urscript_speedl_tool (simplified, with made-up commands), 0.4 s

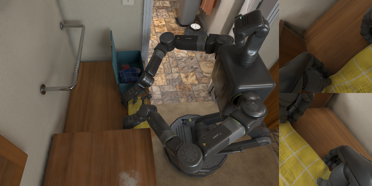R -28 1006 666, -2 100 4, -94 0 -33, 38, tips 15 20 124, 21 73 125, 4 73 125, -12 74 122, -28 76 110. L -21 991 494, 7 100 1, 100 -7 4, 0, tips 14 -37 125, 22 -51 126, 3 -49 126, -13 -47 122, -28 -49 109. Base. Camera 1021, 3 80 60, 100 -3 0

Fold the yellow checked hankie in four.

right: speedl(in_tool([0.000, 0.010, -0.001, 0.01, 0.00, 0.00]), a=5)
right: rq_move(186)
right: set_thumb([-0.001, 0.009, 0.000])
right: set_index([0.000, -0.012, 0.000])
right: set_middle([0.000, -0.013, 0.000])
right: set_ring([0.000, -0.017, 0.000])
right: set_little([0.000, -0.016, 0.000])
left: speedl(in_tool([0.000, 0.000, 0.000, 0.00, 0.00, 0.00]), a=5)
left: rq_move(255)
left: set_thumb([0.000, 0.000, 0.000])
left: set_index([0.000, 0.000, 0.000])
left: set_middle([0.000, 0.000, 0.000])
left: set_ring([0.000, 0.000, 0.000])
left: set_little([0.000, 0.000, 0.000])
set_base([0.000, 0.000, 0.000])
